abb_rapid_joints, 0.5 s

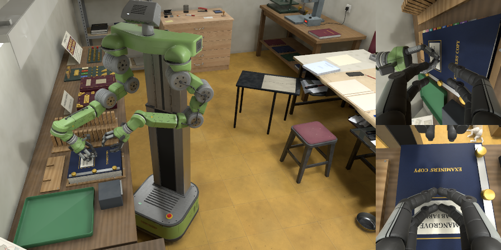R joints 14 -21 90 19 78 -146 9, 398 -195 63, -33 39 -86, 77 64 0, 0, tips 18 -8 145, 18 5 144, -18 7 143, -18 -8 143. L joints -48 -52 57 101 23 -65 11, 342 -117 130, 46 -61 -64, -38 52 -77, 37, tips 18 27 147, 18 -27 146, -18 -27 147, -18 27 147. Torso joints 758. Base. Camera 1285 895 1208, -72 -38 -58, -46 89 -1
T_ROB_R: MoveAbsJ [13.6,-21.3,89.6,19.4,78.1,-146.4,8.9], vmax, fine, tool0;
T_ROB_R: g_MoveTo 0.0;
T_ROB_R: Set_thumb [18.4,-7.9,144.6];
T_ROB_R: Set_index [18.4,5.3,143.6];
T_ROB_R: Set_middle [-18.4,6.7,142.8];
T_ROB_R: Set_ring [-18.4,-7.9,142.8];
T_ROB_L: MoveAbsJ [-47.5,-52.4,56.7,101.2,23.3,-65.4,11.0], vmax, fine, tool0;
T_ROB_L: g_MoveTo 37.3;
T_ROB_L: Set_thumb [18.4,26.8,146.5];
T_ROB_L: Set_index [18.4,-26.5,146.5];
T_ROB_L: Set_middle [-18.4,-27.0,146.8];
T_ROB_L: Set_ring [-18.4,26.7,146.6];
Set_torso [758.3];
Set_base [0.0,0.0,0.0];

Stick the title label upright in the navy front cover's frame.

T_ROB_R: MoveAbsJ [17.0,-8.6,80.9,14.4,77.6,-147.6,6.2], vmax, fine, tool0;
T_ROB_R: g_MoveTo 7.7;
T_ROB_R: Set_thumb [18.4,-11.6,146.5];
T_ROB_R: Set_index [18.4,12.2,146.6];
T_ROB_R: Set_middle [-18.4,15.4,148.3];
T_ROB_R: Set_ring [-18.4,-14.1,147.9];
T_ROB_L: MoveAbsJ [-47.5,-52.2,56.7,101.0,23.3,-65.5,11.0], vmax, fine, tool0;
T_ROB_L: Set_thumb [18.4,26.7,146.4];
T_ROB_L: Set_index [18.4,-26.8,146.2];
T_ROB_L: Set_middle [-18.4,-27.9,146.8];
T_ROB_L: Set_ring [-18.4,26.5,146.6];
Set_base [-0.1,0.1,0.0];
